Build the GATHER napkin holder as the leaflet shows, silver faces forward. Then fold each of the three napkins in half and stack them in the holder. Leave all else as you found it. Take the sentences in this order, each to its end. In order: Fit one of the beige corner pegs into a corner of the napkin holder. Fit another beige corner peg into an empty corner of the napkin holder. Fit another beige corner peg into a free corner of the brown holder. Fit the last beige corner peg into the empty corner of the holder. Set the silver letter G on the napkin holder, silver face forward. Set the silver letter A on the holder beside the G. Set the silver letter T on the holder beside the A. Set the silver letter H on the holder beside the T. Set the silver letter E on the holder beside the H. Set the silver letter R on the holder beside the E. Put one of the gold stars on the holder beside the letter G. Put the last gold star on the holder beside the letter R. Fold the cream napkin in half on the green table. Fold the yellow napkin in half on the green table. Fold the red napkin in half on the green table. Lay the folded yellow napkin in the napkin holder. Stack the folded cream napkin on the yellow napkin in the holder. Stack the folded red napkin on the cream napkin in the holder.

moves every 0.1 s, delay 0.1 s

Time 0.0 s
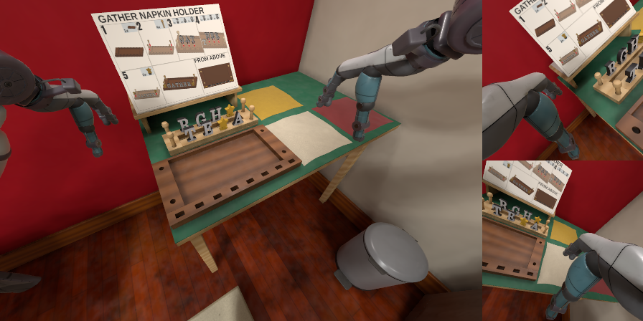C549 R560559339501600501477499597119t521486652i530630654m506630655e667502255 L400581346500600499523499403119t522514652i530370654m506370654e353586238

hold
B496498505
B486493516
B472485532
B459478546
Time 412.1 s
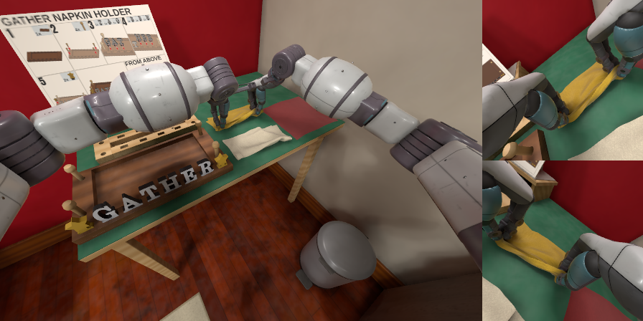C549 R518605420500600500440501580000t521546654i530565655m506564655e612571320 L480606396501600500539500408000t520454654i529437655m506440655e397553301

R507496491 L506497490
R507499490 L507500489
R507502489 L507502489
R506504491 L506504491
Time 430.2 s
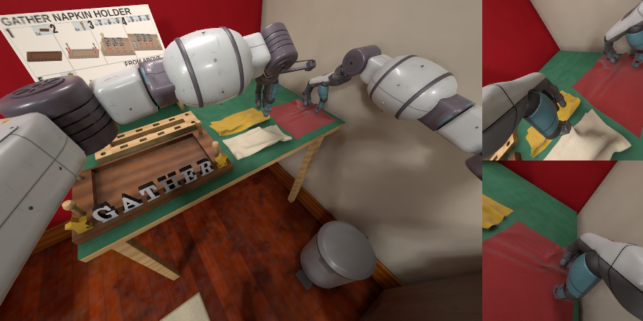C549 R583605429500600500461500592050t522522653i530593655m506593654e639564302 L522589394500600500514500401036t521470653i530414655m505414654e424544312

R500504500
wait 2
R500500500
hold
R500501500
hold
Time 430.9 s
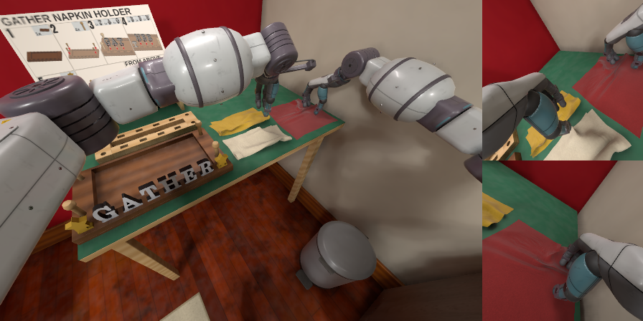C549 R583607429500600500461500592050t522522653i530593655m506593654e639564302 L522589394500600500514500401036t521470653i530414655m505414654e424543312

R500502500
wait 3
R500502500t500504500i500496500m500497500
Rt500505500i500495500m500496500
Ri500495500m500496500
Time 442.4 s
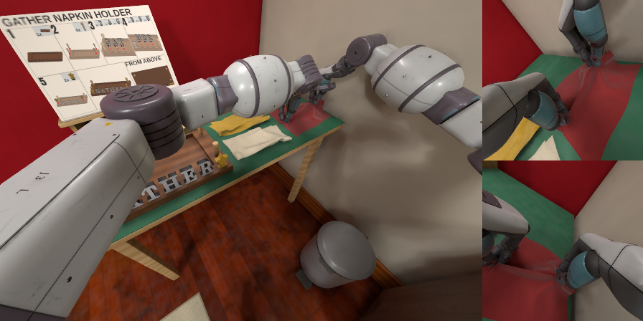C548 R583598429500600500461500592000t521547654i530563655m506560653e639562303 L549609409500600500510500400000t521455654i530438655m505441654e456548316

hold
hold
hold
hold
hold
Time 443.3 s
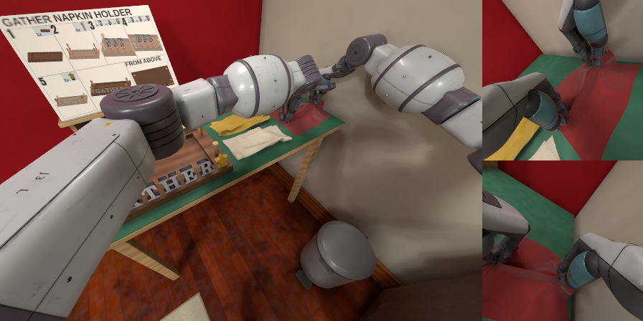C548 R583598429500600500461500592000t521547654i530563655m506560653e639562303 L549609409500600500510500400000t521455654i530438655m505441654e456548316

hold
hold
hold
hold
hold
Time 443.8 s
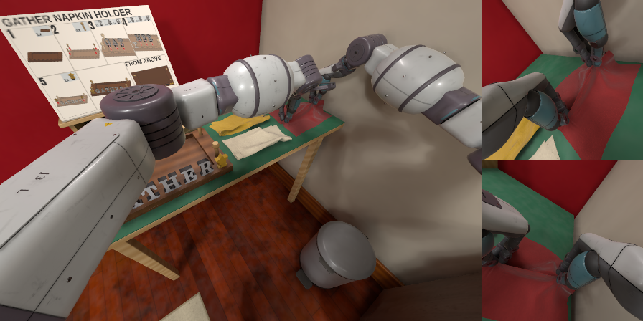C548 R583598429500600500461500592000t521547654i530563655m506560653e639562303 L549609409500600500510500400000t521455654i530438655m505441654e456548316

hold
hold
hold
hold
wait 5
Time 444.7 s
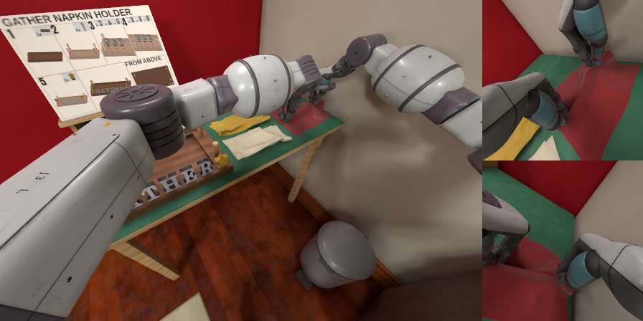C548 R583598429500600500461500592000t521547654i530563655m506560653e639562303 L549609409500600500510500400000t521455654i530438655m505441654e456548316

hold
hold
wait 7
R499498501 L500498500
R499495501 L500495500
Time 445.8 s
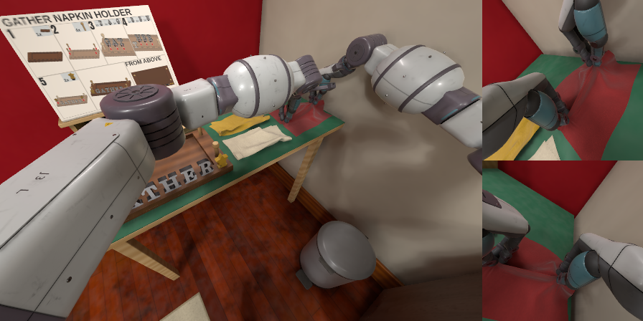C548 R583598429500600500461500592000t521547654i530563655m506560653e639562303 L549609409500600500510500400000t521455654i530438655m505441654e456548316

R499492500 L500491501
R499490500 L499488500
R498488501 L499484500
R497487503 L500483500500499500500
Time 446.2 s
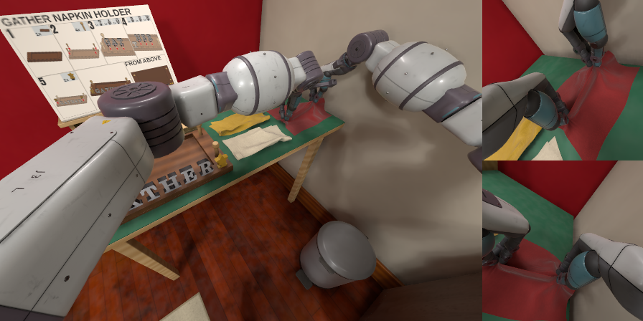C549 R583595429500600500461500592000t521547654i530563655m506560653e639561304 L549606409500600500510500401000t520454654i530439655m506442653e456547316

R496487505 L499482501
R495487506499500499500 L498482502
R495487507 L496480504e498486501
R494485508 L495479505
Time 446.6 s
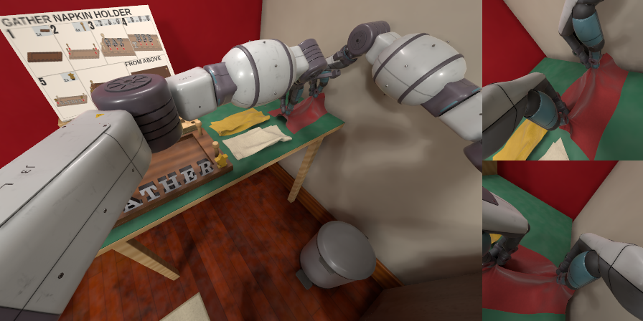C549 R581589431500600500461500592000t521547654i530563655m506560653e636559306 L548599409500600500511500401000t520454654i530439655m506443653e455543316

R493485509 L494478505500499500500
R492485510 L494479506
R491487510 L492479508
R491489511 L492481510
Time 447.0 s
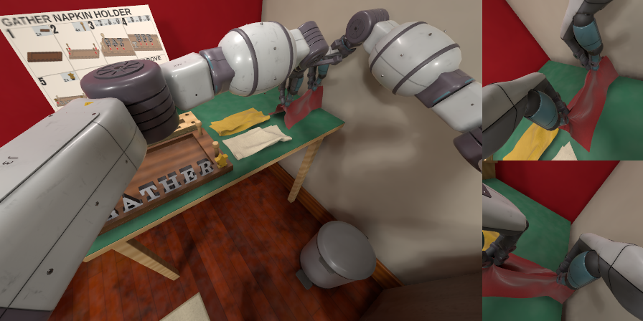C548 R578583434500600499461501592000t521547654i530563655m506560653e632557311 L546590412500600500512500401000t520454654i530439655m506443653e455538316

R492490512501499500500 L491483512500499500500
R491491513 L491484513
R492492513e488492511 L490487514
R491494512500500499500 L490490514
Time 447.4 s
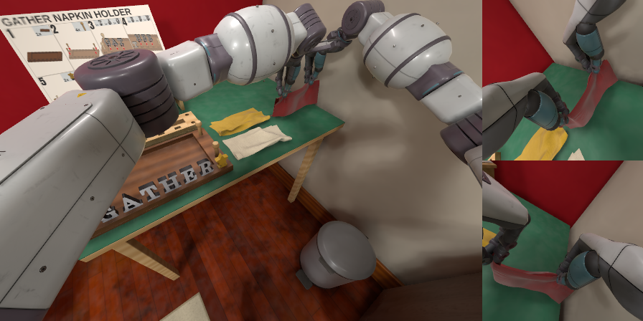C549 R575579439500600500460500592000t521547654i530563655m506560653e626556316 L543583416500600500513500401000t520454654i530439655m506443653e456534316

R492495511 L491493514
R492496511 L492494513e504493500
R494496510 L492495512500499500500
R495496509 L493496511
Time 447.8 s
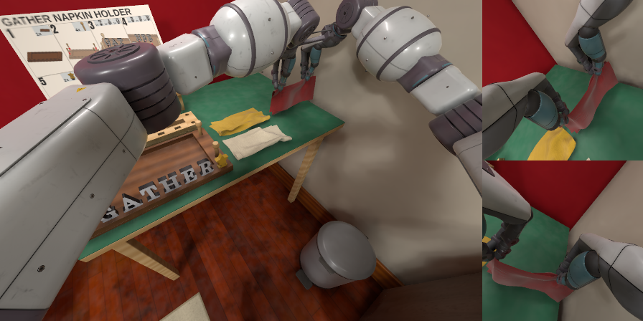C549 R571577444501600499460501592000t521547654i530563655m506560653e621553320 L539579422500600499513499401000t520454654i530439655m506443653e457532316

R496497507 L495496508
R496498506 L496497507
L497498504
hold
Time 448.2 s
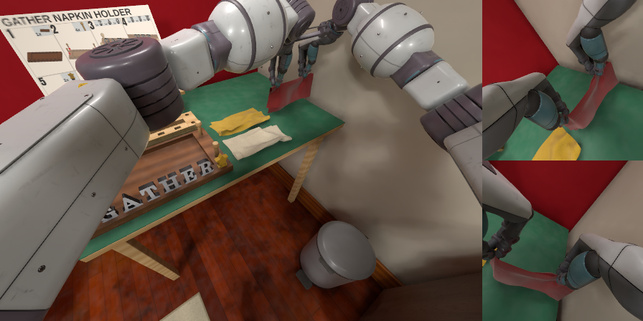C549 R570575447501600499460501592000t521547654i530563655m506560653e617552322 L536578426500600499513499401000t520454654i530439655m506443653e459531316

hold
L500500500
hold
hold
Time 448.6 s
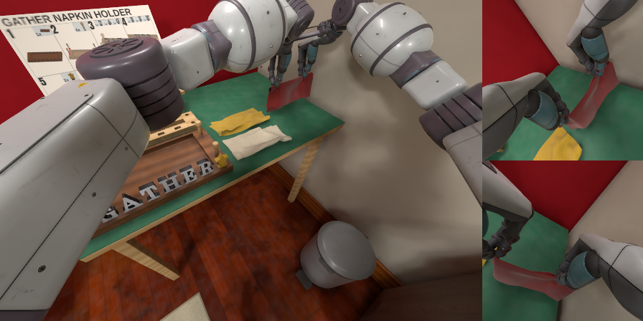C549 R569575448501600500460501592000t521547654i530563655m506561653e617552323 L536578426500600499513499401000t520454654i530439655m506443653e459531316

hold
hold
hold
hold
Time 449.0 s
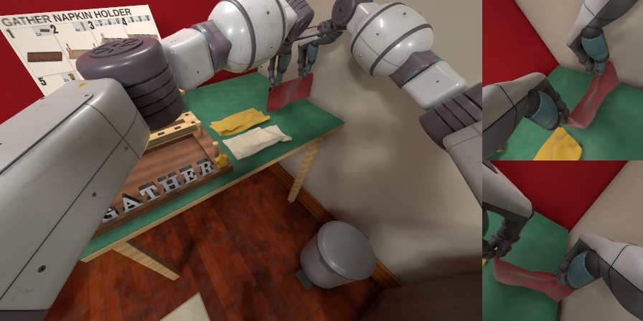C549 R569575448501600500460501592000t521547654i530563655m506561653e617552323 L536578426500600500513499401000t520454654i530439655m506443653e459531316

hold
hold
hold
hold
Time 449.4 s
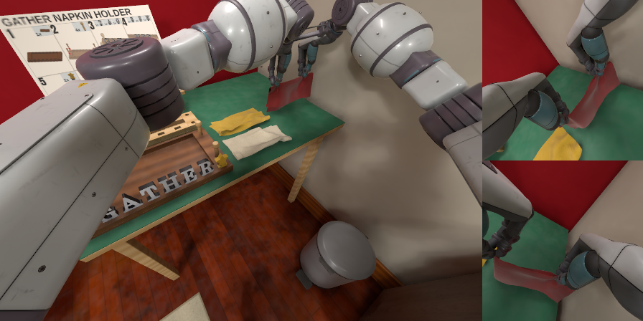C549 R569575448501600500460501592000t521547654i530563655m506561653e617552323 L536578426500600500513499401000t520454654i530439655m506443653e459531316

hold
hold
hold
hold
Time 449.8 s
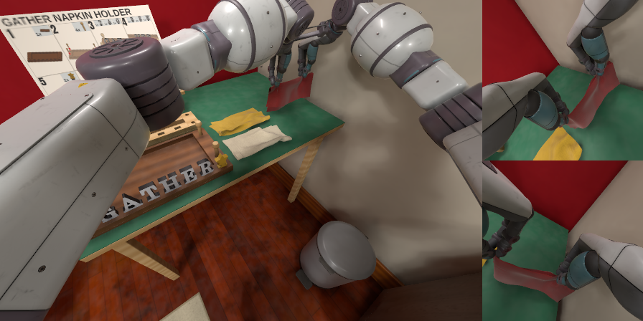C549 R569575448501600500460501592000t521547654i530563655m506561653e617552323 L536578426500600500513499401000t520454654i530439655m506443653e459531316

hold
hold
hold
hold
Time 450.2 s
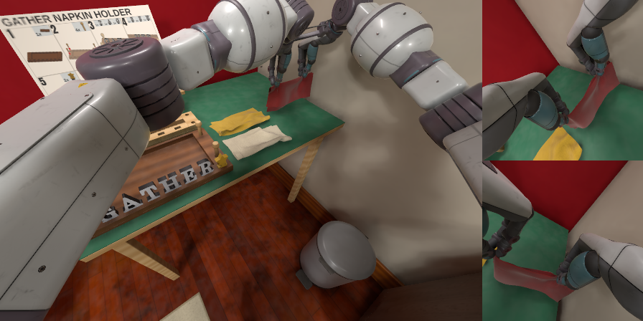C549 R569575448501600500460501592000t521547654i530563655m506561653e617552323 L536578426500600500513499401000t520454654i530439655m506443653e459531316

hold
hold
hold
hold
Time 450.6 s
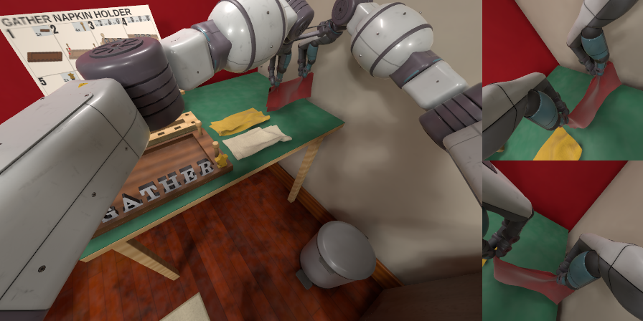C549 R569575448501600500460501592000t521547654i530563655m506561653e617552323 L536578426500600500513499401000t520454654i530439655m506443653e459531316

hold
hold
R501501498 L501501498
R502502496 L503502496
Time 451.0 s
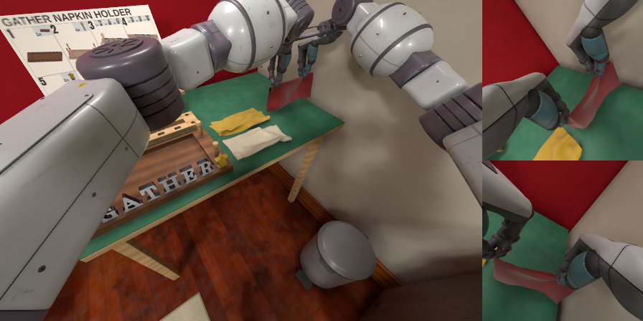C549 R569575448501600500460501592000t521547654i530563655m506561653e617552323 L536578426500600500513499401000t520454654i530439655m506443653e459531316

R504503495 L504503495
R506504494 L505503494
R506505493 L505504493
R506505492 L506505492
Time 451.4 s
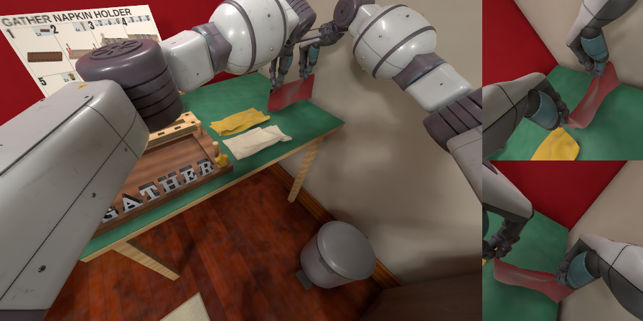C549 R571576446501600500460500592000t521547654i530563655m506561653e619553321 L537579424500600500514500401000t520454654i530439655m506443653e458532316

R506505491 L506506491
R507505490 L507506490
R508507489 L508506490
R508507489 L508507489
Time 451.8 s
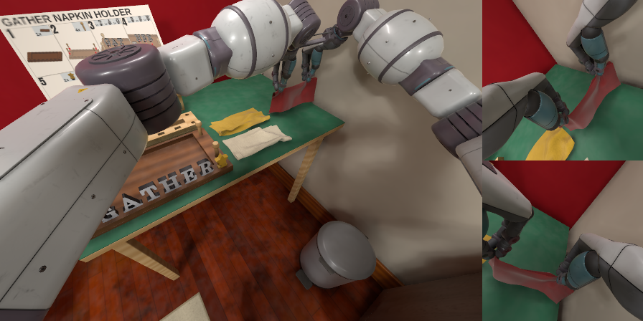C549 R573578442501600500460500592000t521547654i530562655m506561653e624555318 L540581420500600500514500401000t520454654i530439655m506443653e457533316

R509507489 L508508488e497501500
R508508488 L508508488
R508509488 L509508488
R509509487 L509510487
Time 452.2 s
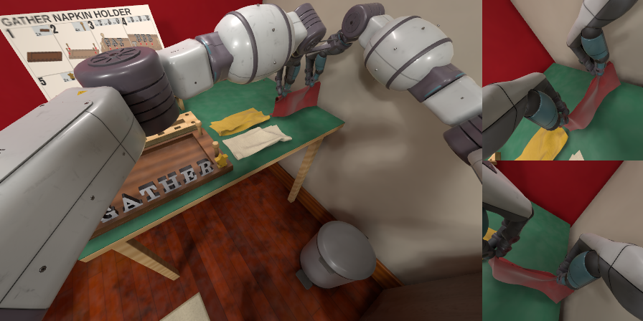C549 R577582437501600500460501592000t521547654i530562655m506561653e629557313 L543584416500600500514500401000t520454654i530439655m506443653e456534316

R509511487 L509511487
R509510487 L508510487
R508511486 L509510486
R509510486e515499486 L508511486
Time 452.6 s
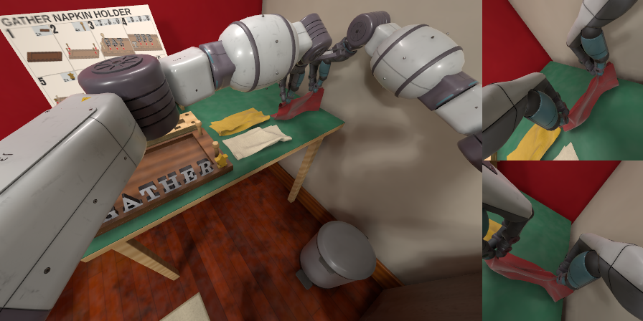C549 R580586432501600500460500592000t521547654i530562655m506561654e635558308 L547588410500600500513500401000t520454654i530439655m506443653e455537316

R509512486499500501500 L509512486
R510511486 L509511487
R509512487 L509512487e502503500
R509512487 L508512487
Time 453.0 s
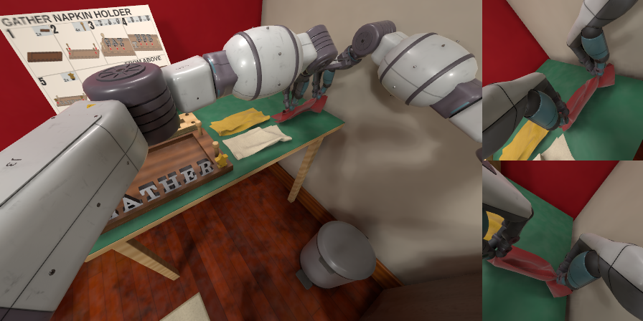C549 R584590426500600499460501592000t521547654i530562655m506561653e641559302 L551592405500600500514500401000t520454654i530439655m506443653e455540316

R508512488 L508511488
R508512488 L508512488
R507511489 L507512488
R508511488 L507511489
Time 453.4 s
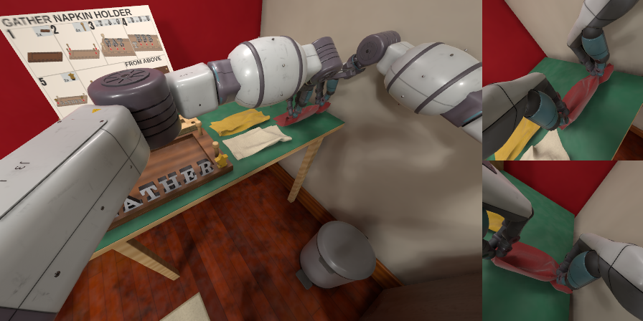C548 R587595421500600499460501592000t521547654i530562655m506561653e645559297 L554597400500600500513500401000t520454654i530439655m506443653e456542316

R507510489 L507510489
R507510490 L507510490
R506509491 L506510490
R505509491 L506509491
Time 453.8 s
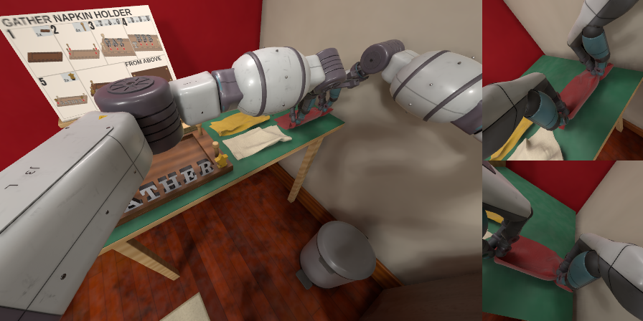C548 R590600417500600499460501592000t521547654i530562655m506561654e649559292 L557602395500600500514500401000t520454654i530439655m506443653e456545316

R505508492 L505508492e504501501
R505507492 L505507493
R504507493 L504506494
R504506494 L504506494
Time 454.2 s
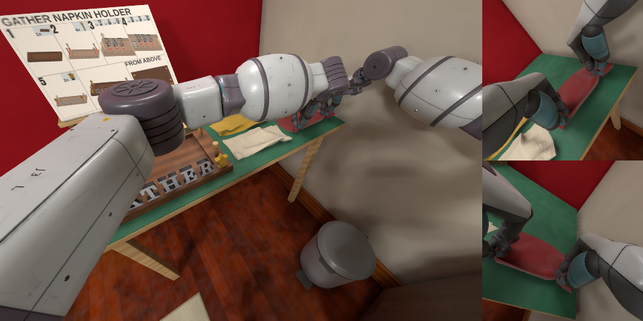C549 R592603413500600499460501592000t521547654i530562655m506561654e652559288 L559605391500600500513500401000t520454654i530439655m506443653e457546316

R504505496 L503505495
R503504496 L503504496
L501503498
hold
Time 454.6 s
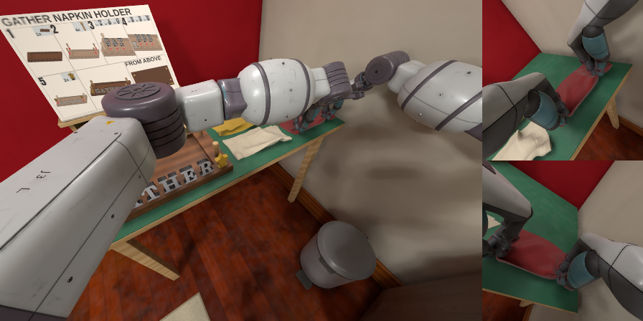C549 R594605411500600499460501592000t521547654i530562655m506561654e654558286 L561607389500600500513500401000t520454654i530439655m506443653e457547316

R500500500
L500500500
hold
hold
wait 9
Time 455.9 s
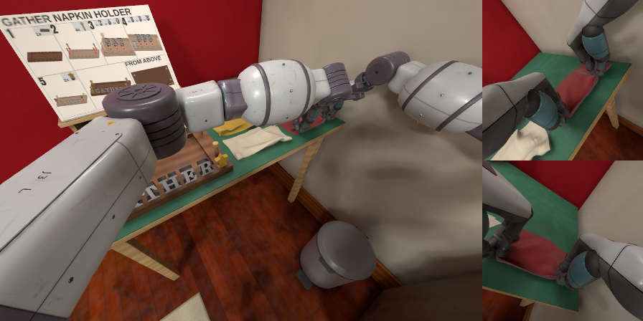C549 R594605411500600499460501592000t521547654i530562655m506561654e654558286 L561607389500600500513500401000t520454654i530439655m506443653e457547316

hold
hold
hold
hold
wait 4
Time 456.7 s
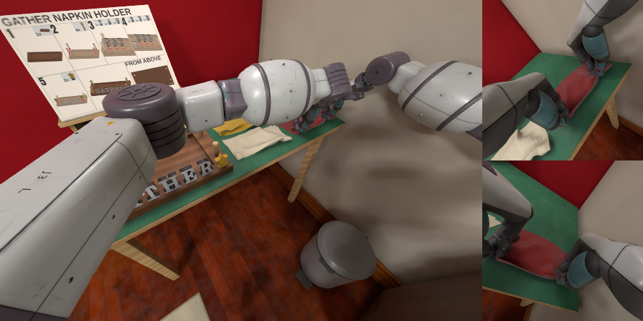C549 R594605411500600499460501592000t521547654i530562655m506561654e654558286 L561607389500600500513500401000t520453654i530438655m506443653e457547316

hold
hold
hold
hold
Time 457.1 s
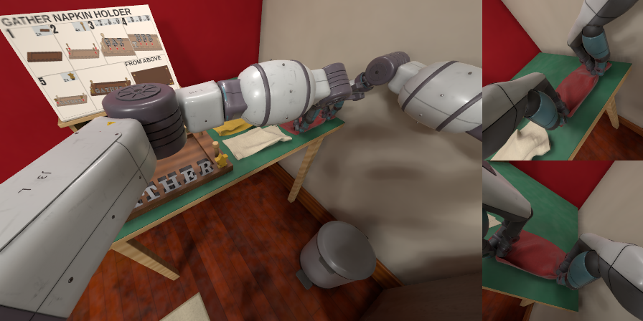C549 R594605411500600499460501592000t521547654i530562655m506561654e654558286 L561607389501600500513500401000t519453653i530438655m506443653e457548315

hold
hold
hold
hold
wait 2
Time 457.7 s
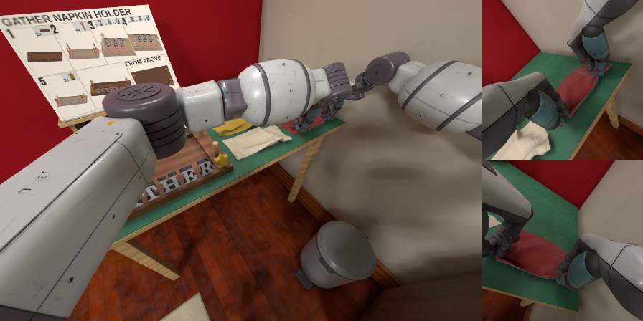C549 R594605411500600499460501592000t521547654i530562655m506561654e654558286 L561607389500600500513500401000t519453653i530438655m506443653e457547316

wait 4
Rt501512496i500493498m500501500 Lt503490496i500507497m500498500
Rt501500498i501509502m500511501 Lt502502499i500493501m500491501
Rt500485499i500520500m500524502 Lt502515500i500480501m499479502
Rt501479500i499522500m500519501 Lt502518500i500474501m500477501
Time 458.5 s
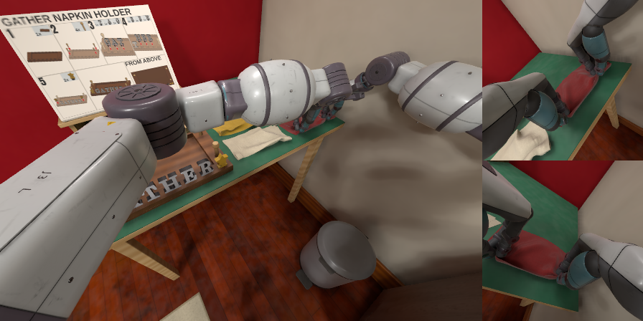C549 R594605411500600499460501592000t521548654i530564655m506562654e654558286 L561607389500600500513500401000t520454653i530439654m506441653e457547316

Rm500514500
Rt500492500i500509499m500507499 Li500489499m501488500
hold
Rm500502500
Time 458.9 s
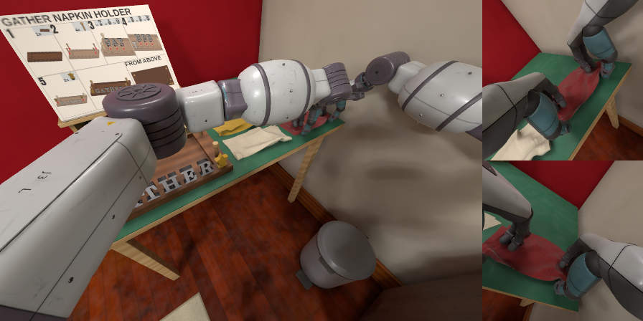C549 R594605411500600499460501592038t522528653i529587655m506586654e654558286 L561607389500600500513500401037t521472653i530413655m506416654e457547316

hold
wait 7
R500498500 L500497500
R500493500 L500492500500499500500
R500488500500499500500 L500487500
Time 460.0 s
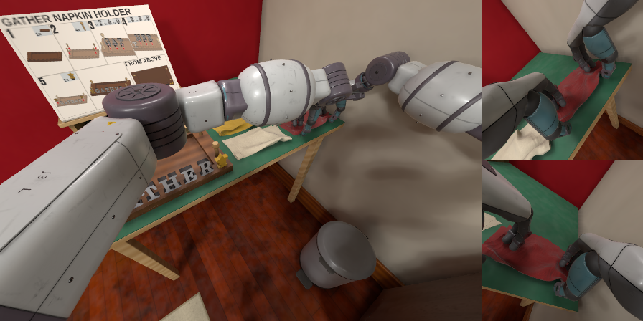C549 R594605411500600499460501592041t521528653i530588654m506588654e654558286 L561607389500600500513500401041t521473653i530412655m506412654e457547316

R500484500501498500500 L500484499500499501500
R499482500 L499481500500498501500
R498479500500498500500e500492503 L498478500500498500500e500486501
R494479500 L492479500500498500500e493486501
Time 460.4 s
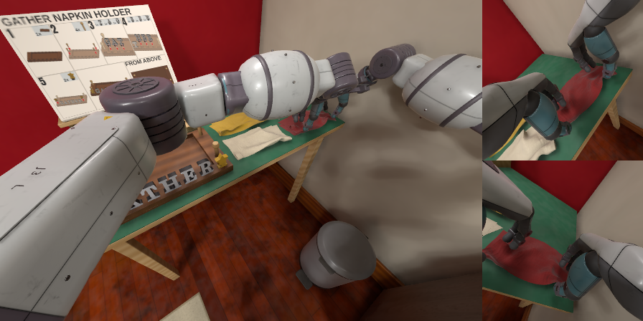C549 R594599411500600500459500591041t521527653i530588654m506588654e654557286 L561601389500600500515500401041t521473653i530412655m506412654e458544316

R487481500500498500500 L483481499500498500500e485489501
R479486500500498500500 L476487499500497500500e480493501
R473491500500497500500 L471493499500497500500e474496500
R470496500500497500500 L467498499500497500500e470500499
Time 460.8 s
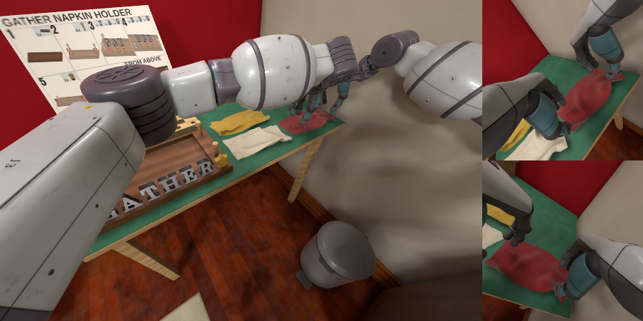C548 R589591411500600500456500590041t521527653i530588654m506588654e653555289 L554593389500600500519500402041t521473653i530412655m506412654e452540316

R468500499500497500500 L465500499499497500500e469500498
R466500499500497500500 L464500499499497500500
R465500499500497500500 L463500499500497500500
R464500499500497500500 L462500499500497500500
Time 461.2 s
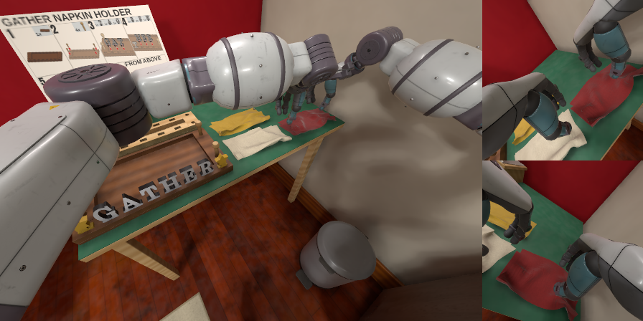C549 R576591410500600500452500588041t521527653i530588654m506588654e648558294 L540593388500600500523500403041t521473653i530412655m506412654e440540315

R464501499500497500500 L462500499499497501500e470500495
R464501499500497500500 L462500498499496501500e470497494
R465501499500498500500 L463501498500496500500e469498493
R466500499500498500500 L463500499500497500500e469499492
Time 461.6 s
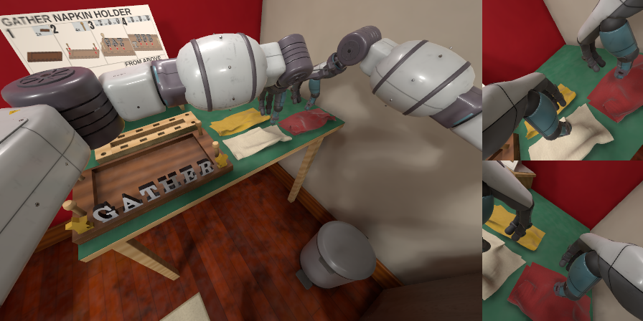C549 R563591410500600500449500586041t521527653i530588654m506588654e642561300 L527593388500600500527500404041t521473653i530412655m506412654e426540313

R466500500500497500500 L463500499499497500500e472500492
R467500500500497500500 L464500499499497500500e472499491
R468500499500497500500 L466501499500497500500
R469500499500497500500 L468500499500497501500
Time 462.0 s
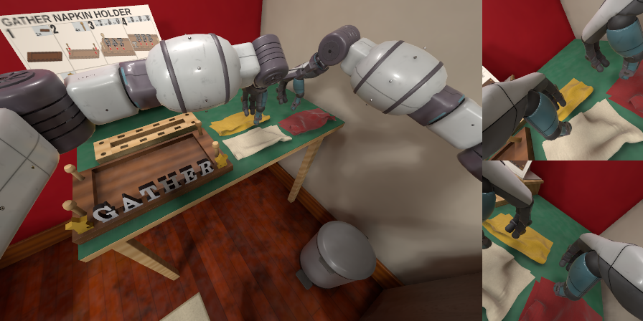C549 R549591410500600500446500584041t521528653i530588654m506588654e635563306 L511593387500600500532500405041t521473653i530412655m506412654e414540310

R471500499 L470500499
R474500499501498500500 L472500499499498500500
R476500499501498500500e488501509 L474501499500497500500e481498492
R478500500500498501500e489500509 L477500499
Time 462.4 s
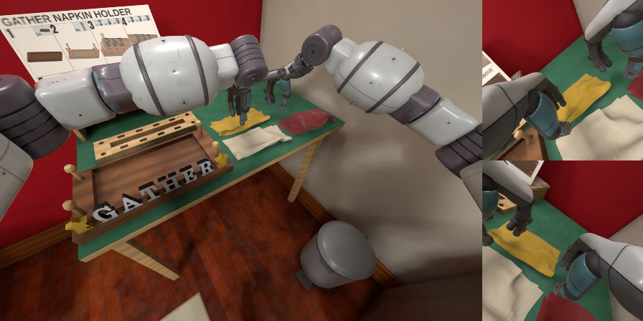C549 R535591409501600500443500582041t521527653i530588654m506588654e628565311 L497593387500600500535500406041t521473653i530412655m506412654e404541306

R481500500500498501500 L480500499500498500500
R483501500 L482500500
R486500500500499500500 L485500500
R490500500 L490500499500499500500
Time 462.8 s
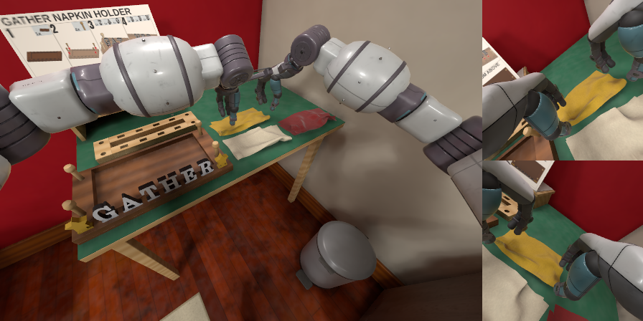C549 R527591409500600500441500580041t521527653i530588654m506588654e624565315 L488593386500600500538500408041t521473653i530412655m506412654e397540302

L495500499
hold
hold
hold
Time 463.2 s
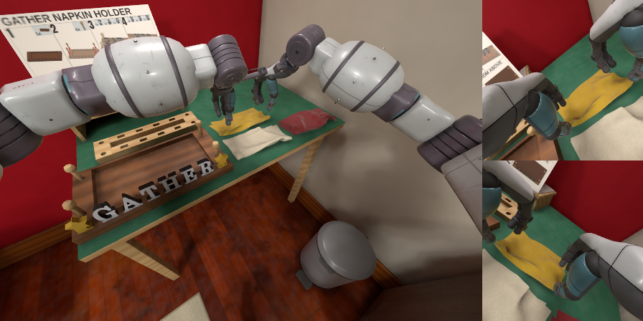C549 R524591409500600500440500580041t521527653i530588654m506588654e622566316 L485593386500600500539500408041t521473653i530412655m506412654e395541301

R500503500 L500503501t500496500i500504500m500503500
R500505500 L500505501t500497500i500502500m500501500
R500508500 L500509500t500493499i500505499m500501500
R500510500 L500510500500499501500t500498500i500502500m500502500
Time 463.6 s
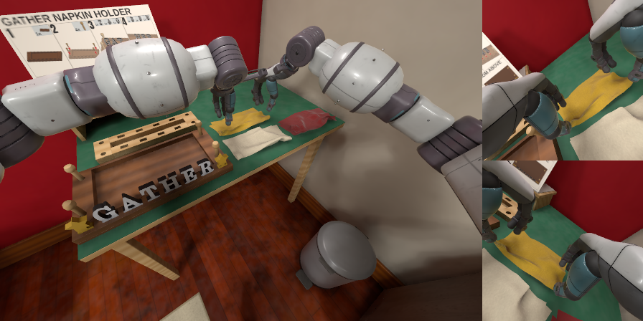C548 R524592409500600500440500580041t521527653i530588654m506588654e622566316 L485594386500600500539500408036t522470653i530414655m506413654e396541302

R500512499 L499513501t500498500i500503500m500501500
R500514499 L500513501500499500500t500495499i500505499m500502499e501503500
R500515500 L499515501t500501500i500500499m499500500
R500515500 L499514501500499500500i500498500m500501500
